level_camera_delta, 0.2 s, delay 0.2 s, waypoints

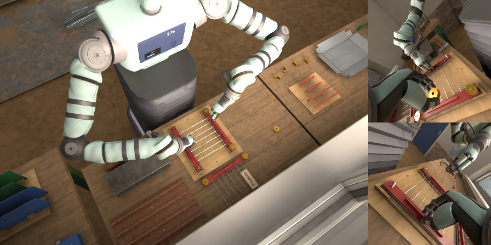R 7 969 347, 1 100 1, 86 -1 52, 1, tips 14 31 104, 21 44 105, 5 44 105. L 133 894 460, 1 100 1, 68 -1 73, 17, tips 13 -24 104, 21 -54 105, 6 -53 105. Base. Camera 1001, 0 90 43, 100 0 0

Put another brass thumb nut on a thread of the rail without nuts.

R500502500499500501499t503519492i497491496m499493497 L440500490500464501485t502475491i497512496m499512494 B500500500
